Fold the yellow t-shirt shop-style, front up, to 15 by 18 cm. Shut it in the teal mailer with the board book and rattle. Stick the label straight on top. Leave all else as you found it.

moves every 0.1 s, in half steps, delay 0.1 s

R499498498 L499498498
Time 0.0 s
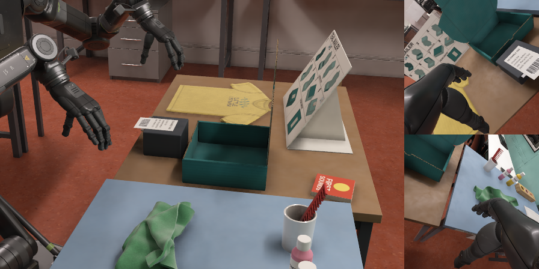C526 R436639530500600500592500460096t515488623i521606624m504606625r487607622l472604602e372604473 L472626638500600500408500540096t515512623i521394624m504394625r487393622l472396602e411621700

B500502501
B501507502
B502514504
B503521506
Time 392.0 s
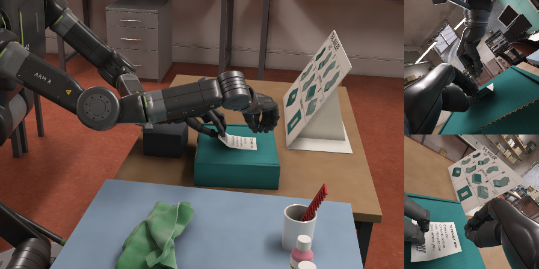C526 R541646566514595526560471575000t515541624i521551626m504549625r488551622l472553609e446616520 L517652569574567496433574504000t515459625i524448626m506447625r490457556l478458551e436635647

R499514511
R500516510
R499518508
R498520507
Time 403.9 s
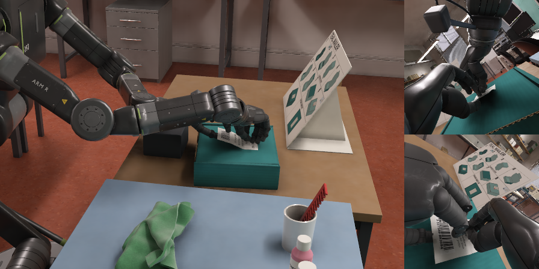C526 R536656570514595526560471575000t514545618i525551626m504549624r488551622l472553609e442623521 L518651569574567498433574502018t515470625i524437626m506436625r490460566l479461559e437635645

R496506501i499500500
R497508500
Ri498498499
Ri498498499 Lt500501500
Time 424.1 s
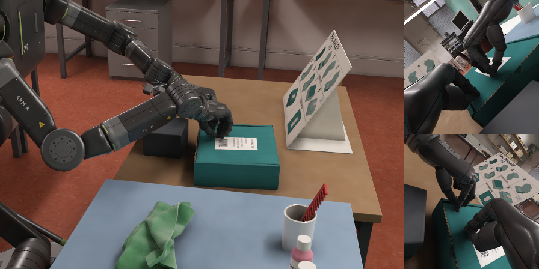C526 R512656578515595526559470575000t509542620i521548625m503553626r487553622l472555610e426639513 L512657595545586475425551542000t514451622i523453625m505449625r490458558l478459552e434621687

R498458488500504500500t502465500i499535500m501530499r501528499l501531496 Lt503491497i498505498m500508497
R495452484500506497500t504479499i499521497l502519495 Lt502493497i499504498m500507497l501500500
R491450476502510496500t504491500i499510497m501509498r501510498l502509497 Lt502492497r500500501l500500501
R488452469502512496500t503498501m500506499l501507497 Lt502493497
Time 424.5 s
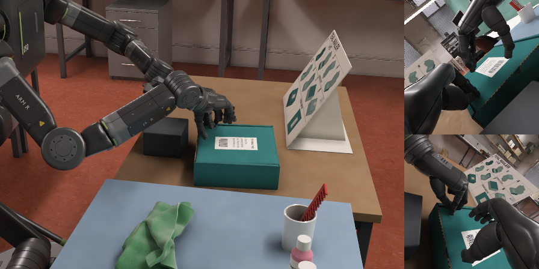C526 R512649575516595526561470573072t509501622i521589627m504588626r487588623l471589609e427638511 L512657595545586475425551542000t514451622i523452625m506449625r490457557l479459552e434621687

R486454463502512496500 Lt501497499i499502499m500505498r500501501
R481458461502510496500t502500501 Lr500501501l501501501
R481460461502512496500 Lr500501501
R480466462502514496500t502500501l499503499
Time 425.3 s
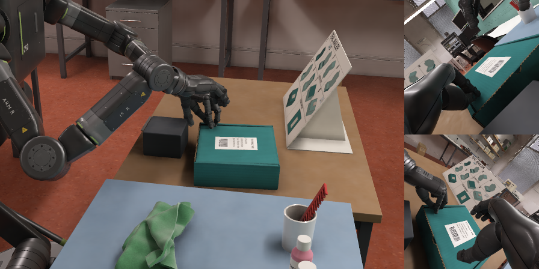C526 R505632560528593525571463560080t514499624i521594625m504594625r488595622l472595607e420638500 L512657596545586475425551541000t515451622i524452625m506449625r490458560l478460554e434621687

R470474463501516494500
R466474464502516493500
R463476460503516495500
R461478462503514495500
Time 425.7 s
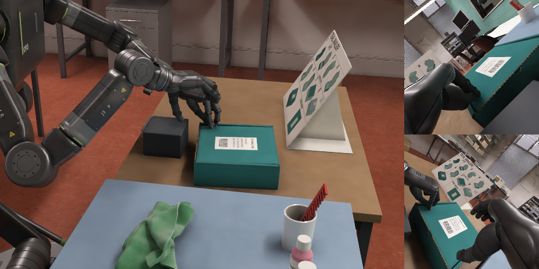C526 R499626552534591523576459551080t515499624i521594625m504594625r488595622l472596607e413640494 L512657596545586475425551541000t515451622i524452625m506449625r490458560l478460554e434621687

R460478460502514496500
R459482461502514496500e458508483
R457484460502516496500
R457488463502514496500
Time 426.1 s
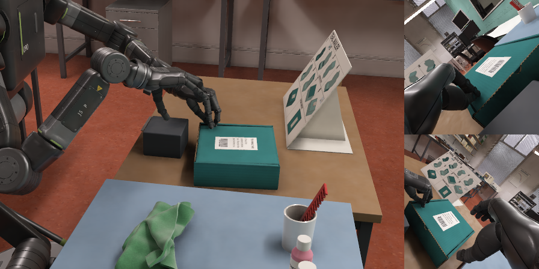C526 R491622544540589521579455541080t515499624i521594625m504594625r488595622l472596607e405641490 L512657596545586475425551541000t515451622i524452625m506449625r490458560l478460554e434621687

R458490464502512496500
R466492471502510496500
R475496479500508497500
R487498490
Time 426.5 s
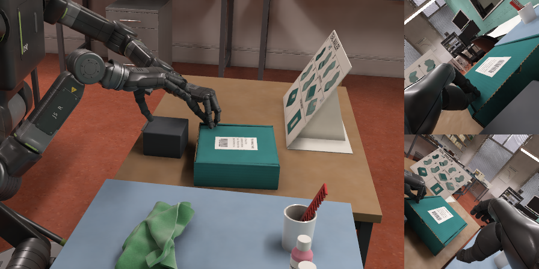C526 R482620536545587519581451533080t515499624i521594625m504594625r488595622l472596607e395642486 L512657596545586476425551541000t515451622i524452625m506449625r490458560l478460554e434621687

hold
hold
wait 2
R502500499
R504500499
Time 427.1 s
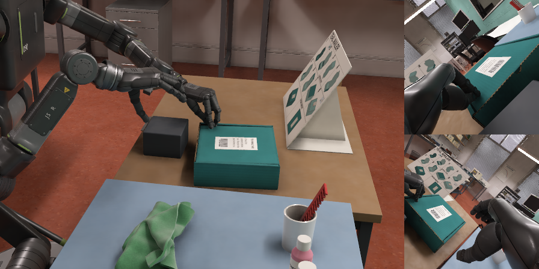C526 R481620535546587518581451532080t515499624i521594625m504594625r488595622l472596607e392642485 L512657596545586476425551541000t515451622i524452625m506449625r490458560l478460554e434621687

R504502499
hold
hold
hold
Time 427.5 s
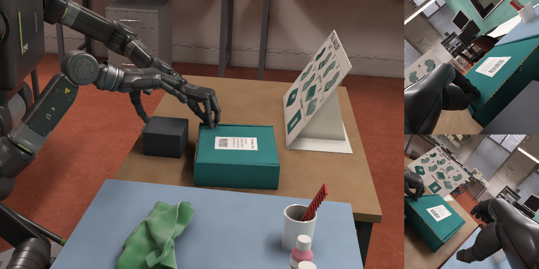C526 R481620534546587518581451532080t515499624i521594625m504594625r488595622l472596607e392642485 L512657596545586476425551541000t515451622i524452625m506449625r490458560l478460554e434621687

L500496500t501500500i500497501m500502499
L498490501t500516503i502484503m500487502r500500502l501500502
L500474500t501531503i502469502m501469501l500500503
L497460503t500545502i500462500m501464500l500500503
L493450508i500474498m500475499r500500502l500500503
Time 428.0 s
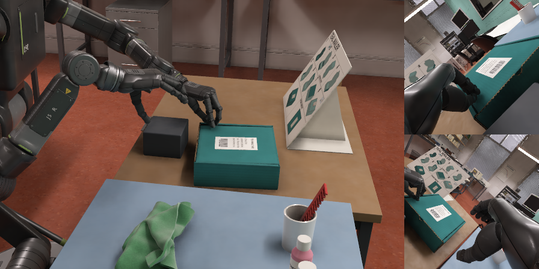C526 R481620534545587518581451532080t515499624i521594625m504594625r488595622l472596607e392642485 L512655596544587476424550542007t515461624i525440628m507438627r490458561l479460556e435619687

L488448514i498484498m499487499r500500502
L483448524r500500502
L479450528t500502500i499497499r500500502l500501501e494464533
L477454532
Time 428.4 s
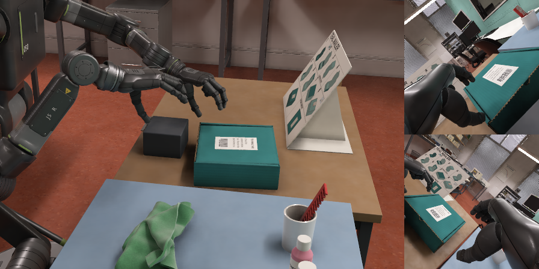C526 R481620534546587518581451532080t515499624i521594625m504594625r488595622l472596607e392642485 L510645598544586476424550542069t515495624i524412626m506411626r490458564l478460558e435614691

L477456532r500501501l501501501
L477462532500498500500r500501501
L475460533500496500500
L475462533501496502500
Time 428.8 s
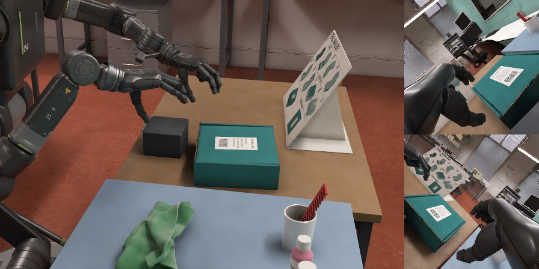C526 R481620534546587518581451532080t515499624i521594625m504594625r488595622l472596607e392642485 L504635605544586476424550541070t515496624i524411625m506410626r490459565l479461560e431606700

L475464533501496502500r500500501
L474466534501496502500
L470468537500496500500
L470468539500496500500
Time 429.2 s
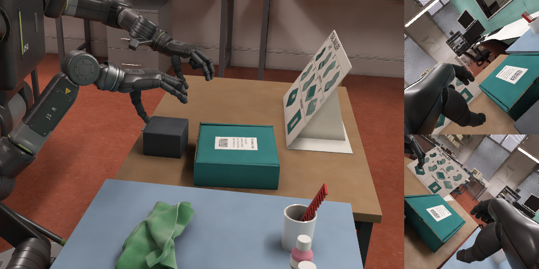C526 R481620535546587518581451532080t515499624i521594625m504594625r488595622l472596607e392642485 L500629612544587478422550539070t515496624i524411625m506410626r490459566l479461560e428603705

L470472539500496503500
R500498500 L472472538501496502500
L472476535500496500500
L475484530500496500500
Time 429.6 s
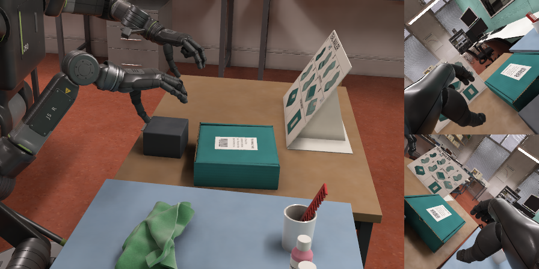C526 R481620535546587518581451532080t515499624i521594625m504594625r488595622l472596607e392642485 L494623620545587479421549537070t515496624i524411625m506410626r490459566l479461560e421598712

L482490522
L492494512
hold
hold
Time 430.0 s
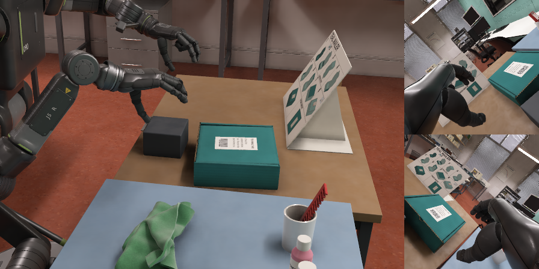C526 R481620535546587518581451532080t515499624i521594625m504594625r488595622l472596607e392642485 L490621625545587480420549535070t515496624i524411625m506410626r490459566l479461560e416596715

hold
hold
hold
hold
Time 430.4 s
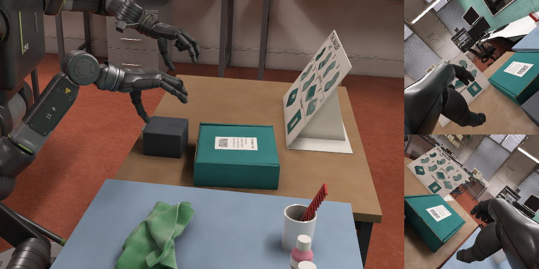C526 R481620535546587518581451532080t515499624i521594625m504594625r488595622l472596607e392642485 L490621625545587480420549535070t515496624i524411625m506410626r490459566l479461560e416596715

hold
hold
hold
hold
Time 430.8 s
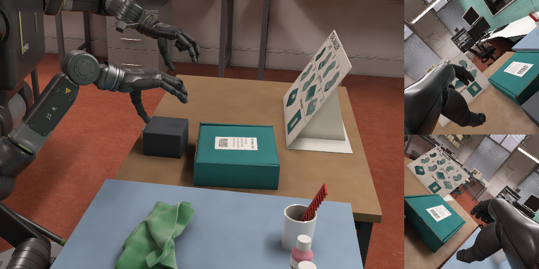C526 R481620535546587518581451532080t515499624i521594625m504594625r488595622l472596607e392642485 L490621625545587480420549535070t515496624i524411625m506410626r490459566l479461560e416596715

done
